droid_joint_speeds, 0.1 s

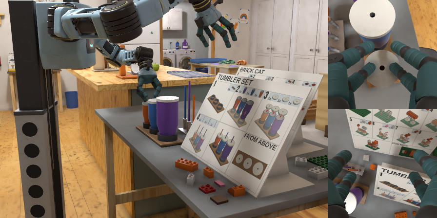R joints 84 50 -61 99 -98 78 -79, 584 -171 377, 49 35 -80, 58 -82 0, 84, tips 19 -50 131, 19 51 131, -19 50 131, -19 -50 131. L joints 31 55 -56 133 -112 59 -108, 344 40 149, 10 -64 -76, -99 -15 0, 21, tips 18 19 131, 19 -19 131, -19 -18 131, -19 19 131. Torso joints 729. Base. Camera 323 -1316 386, 6 98 -21, 100 -6 -1

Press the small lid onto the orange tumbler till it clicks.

[0.00, -0.02, -0.01, -0.03, 0.00, 0.00, -0.01, 0.24, 0.000, 0.000, 0.000, 0.000, 0.000, 0.000, 0.000, 0.000, 0.000, 0.000, 0.000, 0.000, -0.05, -0.03, -0.05, -0.09, -0.06, -0.07, -0.06, 0.81, 0.000, 0.000, 0.000, 0.000, 0.000, 0.000, 0.000, 0.000, 0.000, 0.000, 0.000, 0.000, -0.001, 0.000, 0.000, 0.00]
